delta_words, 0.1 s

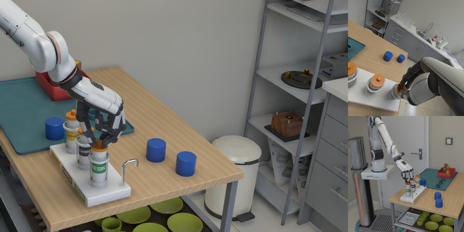R -138 740 1280, -1 100 0, 95 1 31, 11, tips 21 50 177, 34 81 178, 8 83 178, -14 59 85, -31 57 77. Base. Camera 915, 4 46 89, 100 -8 0

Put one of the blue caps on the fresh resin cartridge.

R right 3 up 20 away 1 tipaway 0 open 27t500484500i500517500m500515500r500500503l501499506 B500500500
